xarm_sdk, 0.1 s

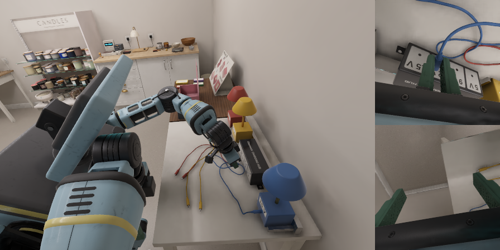R 342 -129 1053, 0 0 -100, 0 100 0, 110. L 647 149 889, 35 10 -93, -27 96 0, 11. Base. Camera 493 -378 1484, -4 82 -57, 100 -1 -9
right.set_servo_cartesian([342.3, -128.5, 1053.3, -180.0, 0.0, 180.0])
right.set_gripper_position(850)
left.set_servo_cartesian([647.2, 149.0, 888.6, 179.8, 21.6, -164.5])
left.set_gripper_position(85)
base.move(0.0, 0.0, 0.0)

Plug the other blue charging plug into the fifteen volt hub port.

right.set_servo_cartesian([342.3, -128.4, 1053.2, -180.0, 0.0, 180.0])
left.set_servo_cartesian([653.8, 139.6, 888.2, 180.1, 22.3, -167.2])
left.set_gripper_position(0)
